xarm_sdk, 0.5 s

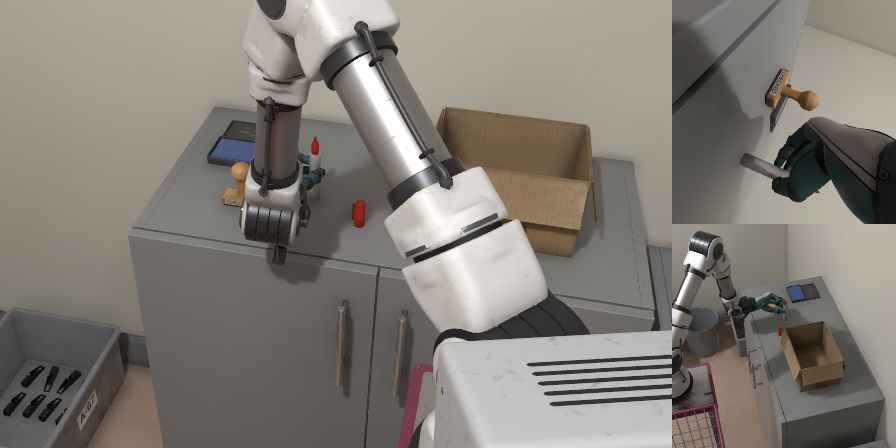R 590 -632 866, -49 -83 -27, 86 -51 1, 12, tips 16 32 124, 24 59 125, 7 59 125, -10 42 56. Camera 339 425 1585, 15 -78 -61, -98 -21 3
arm.set_servo_cartesian([590.3, -631.9, 865.6, 177.3, 74.5, 56.9])
arm.set_gripper_position(108)
arm.move_thumb(15.5, 31.9, 124.0)
arm.move_index(23.9, 58.6, 125.5)
arm.move_middle(6.6, 59.5, 125.1)
arm.move_ring(-10.2, 42.3, 56.3)

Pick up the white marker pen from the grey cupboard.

arm.set_servo_cartesian([591.0, -631.7, 862.2, 177.3, 74.4, 56.9])
arm.set_gripper_position(2)
arm.move_thumb(16.7, 39.2, 122.4)
arm.move_index(23.4, 55.0, 124.5)
arm.move_middle(6.1, 55.9, 124.1)
arm.move_ring(-10.2, 42.8, 55.7)
